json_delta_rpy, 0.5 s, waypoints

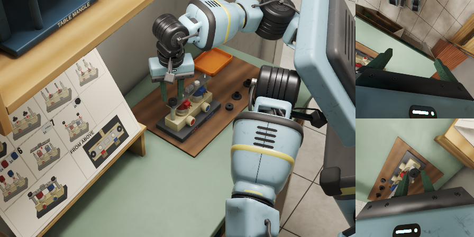R 610 -146 155, 0 0 -100, 90 44 0, 32. L 331 156 300, 0 0 -100, 0 100 0, 110. Base. Camera 320 846 1110, 19 -68 -71, -97 -26 -1

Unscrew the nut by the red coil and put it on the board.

{"right": {"position": {"x": -1.3, "y": -0.9, "z": -20.6}, "rotation": {"roll": 0.0, "pitch": 0.0, "yaw": -0.1}}, "left": {"position": {"x": -0.2, "y": -0.4, "z": 0.1}}, "base": {"forward": -0.1, "left": -0.2, "turn_left": 0.0}}
